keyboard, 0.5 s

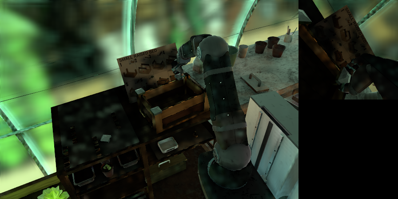R 112 709 1113, 21 97 11, -44 0 90, 40, tips 15 19 124, 24 73 125, 7 75 125. Base. Camera 908, -6 62 78, 100 10 0

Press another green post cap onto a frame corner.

> d38 f15 w68 i1 e3 x15 thumb 1 0 0 index 0 -1 -1
